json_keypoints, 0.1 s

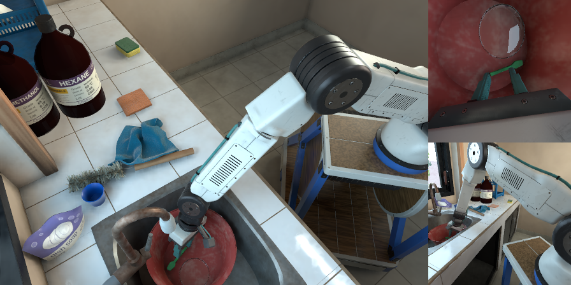R 596 -645 658, 30 -16 -94, 84 -42 34, 41. Camera 866 -503 1555, -60 -11 -79, -19 98 1
{"arm": {"points": [559.9, -626.1, 770.9, 571.0, -632.1, 647.8, 621.8, -657.7, 668.5]}}

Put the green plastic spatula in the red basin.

{"arm": {"points": [559.5, -625.8, 771.1, 570.6, -632.1, 648.0, 621.4, -657.7, 668.7]}}
